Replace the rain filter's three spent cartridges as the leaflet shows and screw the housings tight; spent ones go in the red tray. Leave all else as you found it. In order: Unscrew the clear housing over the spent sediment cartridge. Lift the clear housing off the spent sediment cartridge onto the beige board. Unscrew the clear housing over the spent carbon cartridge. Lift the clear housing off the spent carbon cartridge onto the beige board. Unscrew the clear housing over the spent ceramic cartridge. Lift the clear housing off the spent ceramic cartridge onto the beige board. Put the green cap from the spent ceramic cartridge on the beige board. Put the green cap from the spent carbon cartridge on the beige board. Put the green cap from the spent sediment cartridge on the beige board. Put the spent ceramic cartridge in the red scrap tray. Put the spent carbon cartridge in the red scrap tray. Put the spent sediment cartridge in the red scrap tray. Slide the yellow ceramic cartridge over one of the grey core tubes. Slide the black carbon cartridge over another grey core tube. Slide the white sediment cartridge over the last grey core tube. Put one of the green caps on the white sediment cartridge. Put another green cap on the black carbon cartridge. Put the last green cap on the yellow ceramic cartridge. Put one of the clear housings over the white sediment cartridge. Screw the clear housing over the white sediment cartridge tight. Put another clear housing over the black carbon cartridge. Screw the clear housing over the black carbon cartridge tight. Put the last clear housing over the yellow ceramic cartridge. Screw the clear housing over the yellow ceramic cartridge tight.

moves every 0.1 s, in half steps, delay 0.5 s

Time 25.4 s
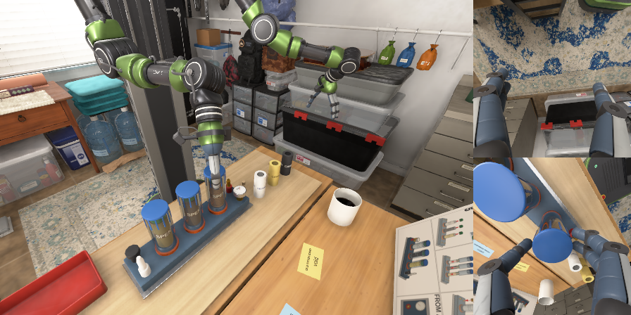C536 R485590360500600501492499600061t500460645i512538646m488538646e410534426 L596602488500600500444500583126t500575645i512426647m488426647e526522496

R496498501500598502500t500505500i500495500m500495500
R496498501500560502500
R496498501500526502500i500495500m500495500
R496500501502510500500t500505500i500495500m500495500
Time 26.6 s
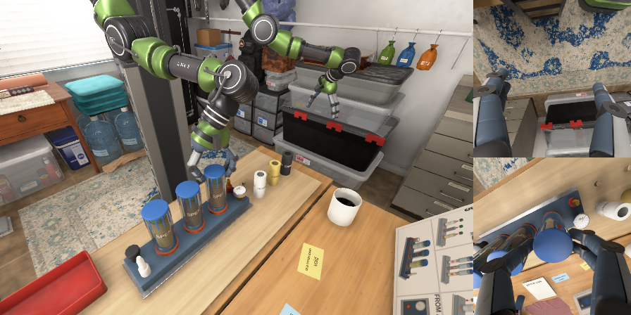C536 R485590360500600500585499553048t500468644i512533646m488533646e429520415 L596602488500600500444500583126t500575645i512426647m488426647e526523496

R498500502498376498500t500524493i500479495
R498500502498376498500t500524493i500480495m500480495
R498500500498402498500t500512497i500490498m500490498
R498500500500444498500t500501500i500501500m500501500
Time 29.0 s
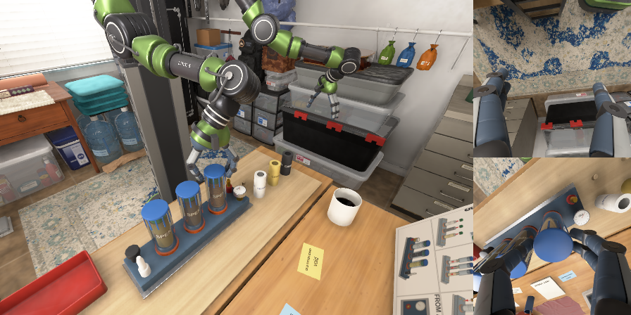C536 R485590360500600500594500534054t500464646i512535646m488535646e430518414 L596602488500600500444500583126t500575645i512426647m488426647e526523496

R498500500498376498500t500530489i500474493
R498500500498376498500t500527491i500476494m500476494
R498500500498376498500t500525493i500478495m500478495
R498500502498376500500t500523493i500479495m500479495
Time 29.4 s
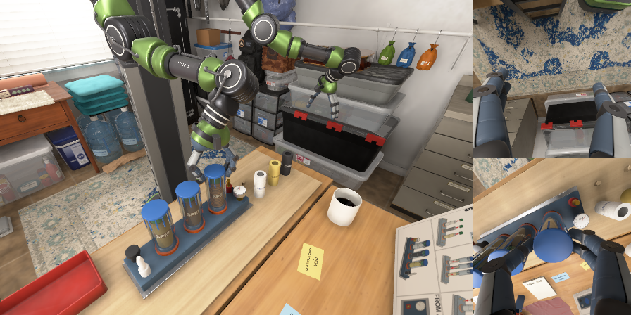C536 R485590360500600500585500553048t500468645i512533646m488533646e429520415 L596602488500600500444500583126t500575645i512426647m488426647e526523496

R498500502498378500500i500480495m500480495
R498502502500378498500t500522494i500481496m500481496
R498500500499402496500t500512497i500490498m500490498
R498500500499444496500t500501500i500500501m500500501
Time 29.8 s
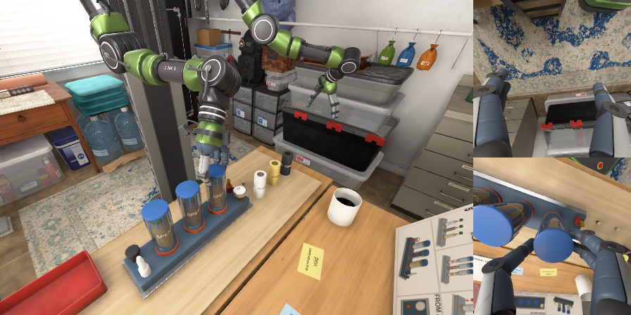C536 R485590359500600501524499597047t500469644i512532646m488533646e418530423 L596602488500600500444500583126t500575645i512426647m488426647e526523496

Rt500499500i500501500m500501500
Rt500498500i500502500m500502500
Rt500497500i500503500m500503500
Rt500495500i500504500m500504500
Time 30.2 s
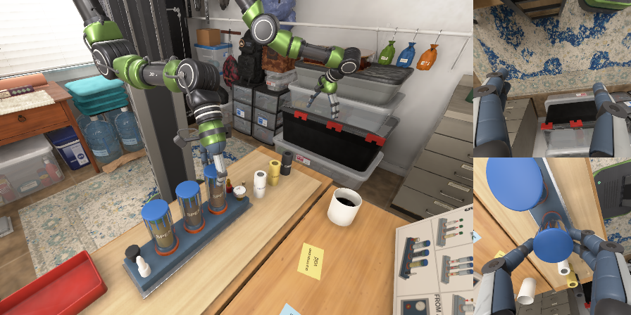C536 R485590359499600500444499583048t500468645i512532646m488533646e407536427 L596602488500600500444500583126t500575645i512426647m488426647e526523496

Ri500504500m500504500
Ri500502500m500502500
R496502502500522500500t500499501i500501500
R496502502500562500500
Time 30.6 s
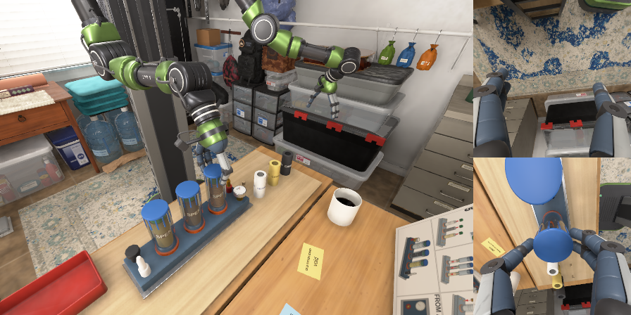C536 R485590359500600500437500578053t500465645i512535647m488535647e406536427 L596602488500600500444500583126t500575645i512426647m488426647e526522496

R496502501500598500500
R498500498500616500500
R498500498498620500500
R498500498498620500500
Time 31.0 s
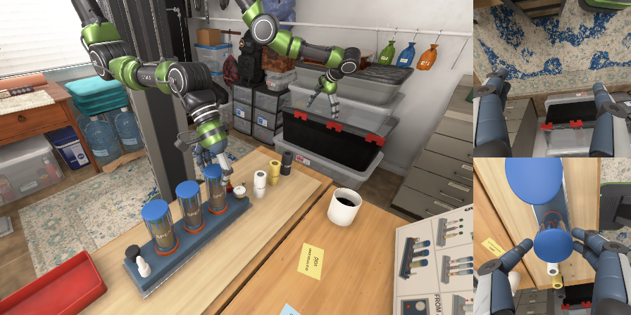C536 R485590359500600500440500580060t500461645i512538647m488538647e406536427 L596602488500600500444500583126t500575645i512426647m488426647e526522496

R496500501498620500500
R496500501500620500500
R496500501500620502500
R496500501502620502500
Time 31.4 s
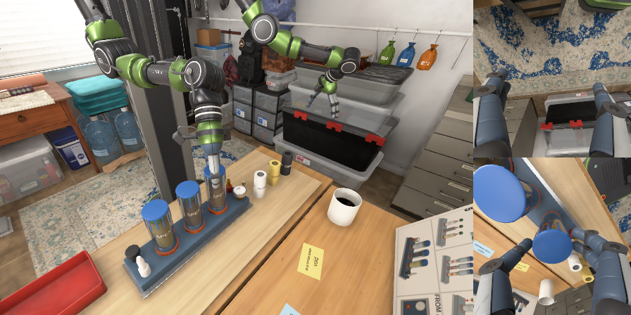C536 R485590360500600501492499600060t500461646i512538647m488538647e410534426 L596602488500600500444500583126t500575645i512426647m488426647e526522496

R496498501500600502500t500505500i500495500m500495500
R496498501500560500500
R496500501500526500500t500505500i500495500m500495500
R496500501500508500500t500501500i500499500m500499500
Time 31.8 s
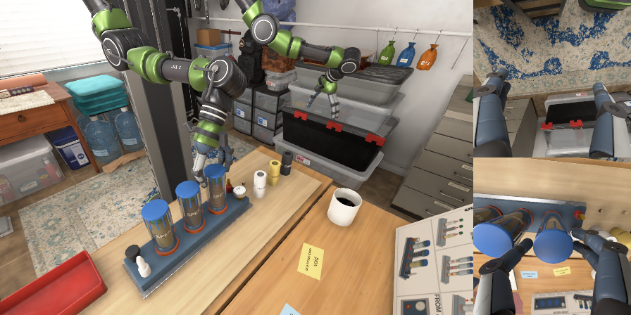C536 R485590360501600500570499572060t500461646i512538647m488538647e424525419 L596602488500600500444500583126t500575645i512426647m488426647e526523496

R496500501500480500500t500510498i500492499m500492499
R498502500500438500500t500524492i500481495m500481495
R498502500500400500500t500535485i500472491m500471491
R498500500500382500500t500530489i500475493m500475493
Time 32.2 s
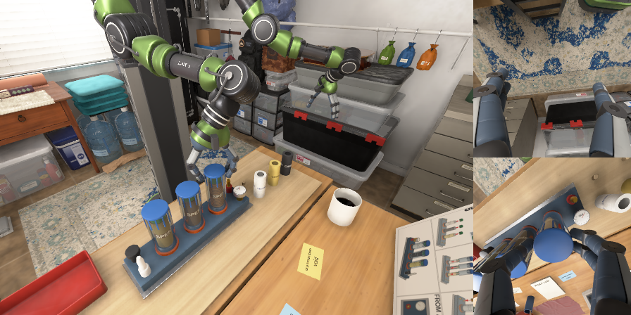C536 R485590360500600500594500534053t500465646i512535647m488535647e430518414 L596602488500600500444500583126t500575645i512426647m488426647e526523496

R498500500500376498500t500526491i500478494m500478494
R498500500498376498500t500523493i500480495m500480495
R498500502498376498500t500522493i500481495m500481495
R498500502498376498500t500521494i500482496m500482496
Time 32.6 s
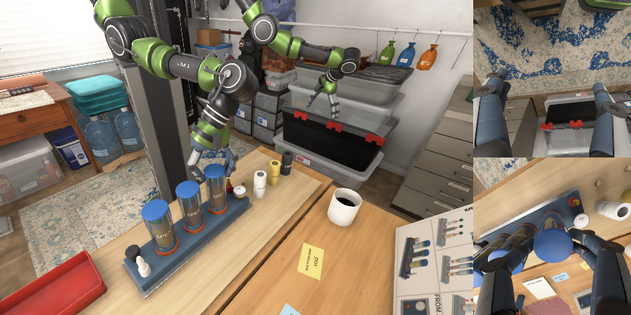C536 R485590360500600500580500561047t500469645i512533646m488533646e427523417 L596602488500600500444500583126t500575645i512426647m488426647e526523496

R498500502498376498500t500521494i500483496m500483496
R498500502498376498500t500521494
R498500502498400498500t500511498i500492499m500491499
R498500500t500501500i500500501m500500501
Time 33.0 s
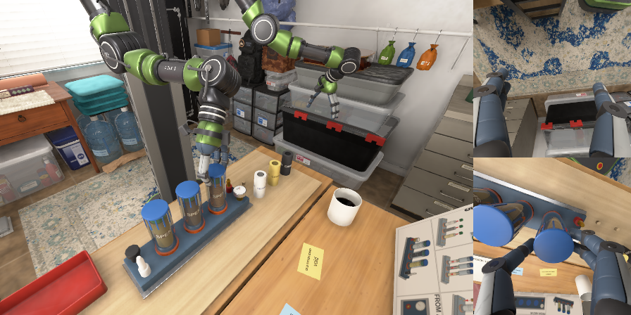C536 R485590359500600501524499597047t500469644i512533646m488533646e418530423 L596602488500600500444500583126t500575645i512426647m488426647e526523496

Rt500499500i500501500m500501500
R498500500t500498500i500502500m500502500
R498500500502524498500t500497499i500503499m500503499
R496500501502566500500t500497500i500504500m500504500
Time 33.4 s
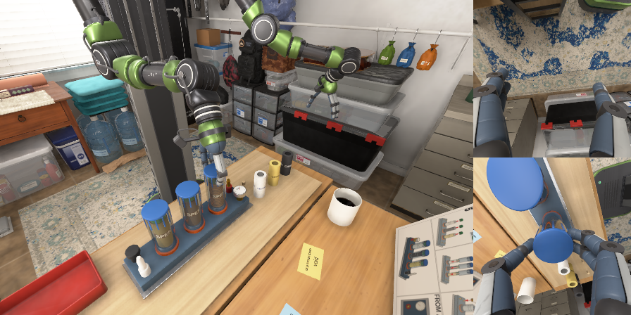C536 R485590359499600500449499586048t500468644i512532646m488533646e408535427 L596602488500600500444500583126t500575645i512426647m488426647e526523496

R496500501500600500500t500497500i500503500
R496500501498616500500
R498500500498618500500t500498501
R498500500498620500500
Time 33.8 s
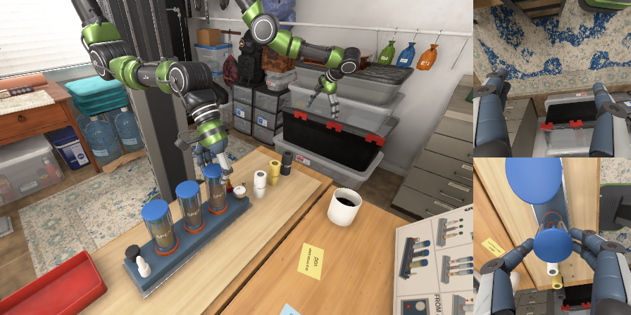C536 R485589360500600500437500578053t500465645i512535647m488535647e406536427 L596602488500600500444500583126t500575645i512426647m488426647e526522496

R498500498500620500500
R496500501500620500500t500499500
R496500501500620500500
R496500502500620500500
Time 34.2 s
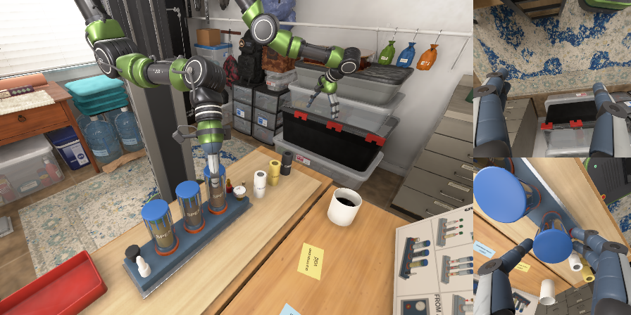C536 R485589360500600501502499600059t500462645i512538647m488538647e413533425 L596602488500600500444500583126t500575645i512426647m488426647e526522496

R496500501500598502500t500505500i500495500m500495500
R496500501500558502500
R496500501500524502500t500505500i500495500m500495500
R496500501500508500500t500505500i500496500m500495500
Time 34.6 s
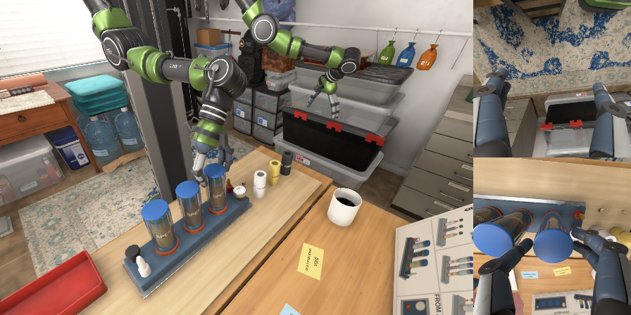C536 R485589360501600500563499577060t500461645i512538646m488538647e421527421 L596602488500600500444500583126t500575645i512426647m488426647e526523496

R496500501500480500500t500509498i500493499m500492499
R498502498500438498500t500523493i500482496m500481496
R498502498500400500500t500534486i500472491m500472491
R498500498500382500500t500530489i500475493m500475493
